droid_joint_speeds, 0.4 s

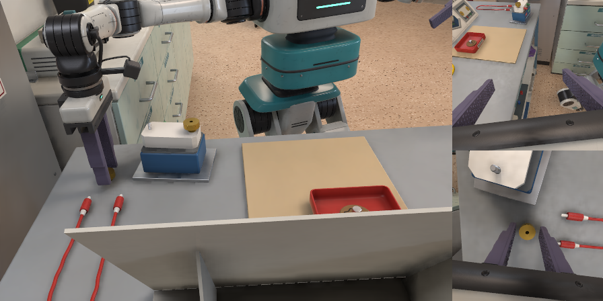R joints 109 78 -101 63 -90 99 -87, 412 -636 24, -1 0 -100, 95 -31 0, 44. L joints 74 48 -44 94 124 -87 141, 451 110 188, -9 -82 -56, -100 4 9, 128. Torso joints 238. Camera 1065 -589 449, -80 24 -55, 32 95 -6

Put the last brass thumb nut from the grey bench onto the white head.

[-0.02, 0.03, 0.00, 0.04, 0.00, -0.04, 0.01, 0.84, 0.00, 0.00, 0.00, 0.00, 0.00, 0.00, 0.00, 0.00, 0.000]
